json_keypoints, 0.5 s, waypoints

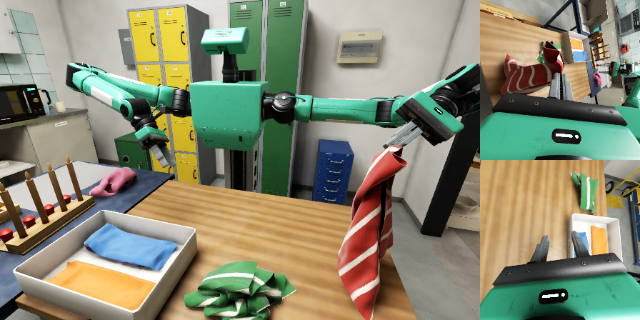R 499 -68 232, 22 61 -76, 92 13 37, 46. L 533 531 356, 41 -70 -58, -37 -71 60, 3. Base. Camera 1081 338 516, -89 -25 -38, -27 96 0
{"right": {"points": [472.4, -141.3, 323.8, 468.0, -72.2, 220.3, 529.1, -63.7, 244.7]}, "left": {"points": [483.7, 614.6, 425.2, 529.3, 522.4, 362.4, 537.6, 538.7, 348.7]}, "base": [0.0, 0.0, 0.000]}

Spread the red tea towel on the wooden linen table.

{"right": {"points": [472.6, -141.4, 323.6, 468.3, -72.2, 220.2, 529.4, -63.7, 244.6]}, "left": {"points": [462.5, 579.5, 489.9, 496.7, 484.5, 423.8, 511.6, 501.6, 411.9]}, "base": [0.2, 0.0, 0.000]}
